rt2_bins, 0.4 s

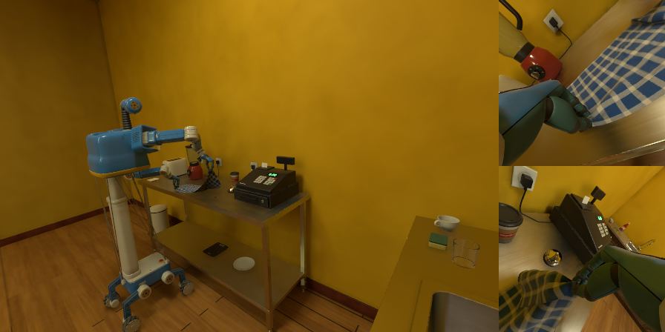R 533 -347 204, 0 0 -100, 28 -96 0, 2, tips 14 34 125, 22 49 125, 5 52 126. L 416 33 9, 1 0 -100, -97 -23 -1, 0, tips 14 -36 125, 21 -51 126, 2 -51 126. Base. Camera -688 -1903 656, 72 65 -22, 66 -75 -6

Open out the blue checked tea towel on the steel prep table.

0 135 128 139 127 128 90 255 128 128 128 128 128 128 128 128 128 142 139 169 128 128 130 255 128 128 128 128 128 128 128 128 128 128 128 128
